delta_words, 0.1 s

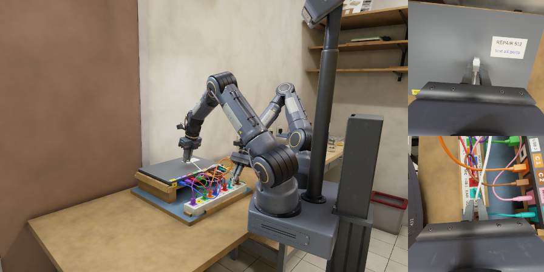R 156 451 1176, -40 81 -42, -72 0 69, 9. L -78 387 1249, -19 97 18, 69 0 72, 15. Base. Camera 543, 0 21 98, 100 -2 0

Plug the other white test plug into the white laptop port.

R right 4 down 5 away 1 close 9 L right 1 close 15 B500500500
